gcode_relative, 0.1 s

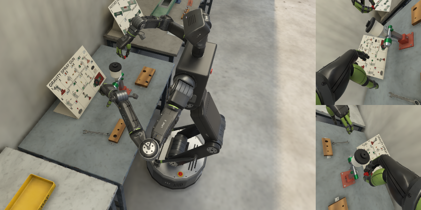R 464 -56 1103, -1 -1 -100, 71 71 -1, 8, tips 15 35 125, 24 57 126, 6 58 125, -10 42 56, -22 42 51. L 454 242 1031, 46 0 -89, -56 78 -29, 88, tips 16 5 125, 24 -98 126, 6 -98 125, -10 -41 66, -21 -39 60. Base. Camera -47 1006 2042, 16 -62 -77, -95 -31 6

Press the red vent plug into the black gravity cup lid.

T1 G91 G1 X6.0 Y20.0 Z8.7 A0.0 B0.0 C0.0 S0.0
T2 G91 G1 X0.1 Y0.4 Z-0.2 A0.0 B0.0 C0.0 S87.8
